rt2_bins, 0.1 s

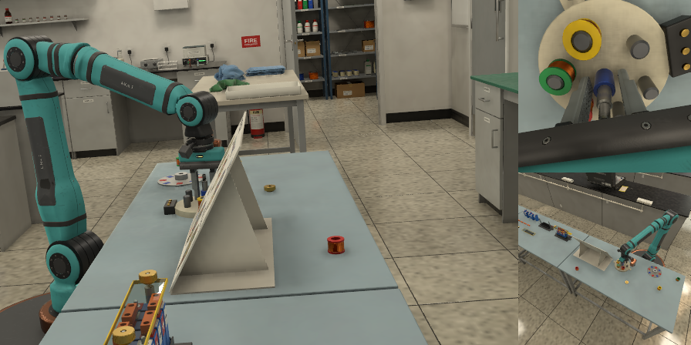R 455 -257 38, 0 0 -100, -96 27 0, 33. Base. Camera 420 -1960 488, 10 97 -23, 99 -12 -8

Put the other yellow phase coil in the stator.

0 128 128 136 128 128 128 178 128 128 128
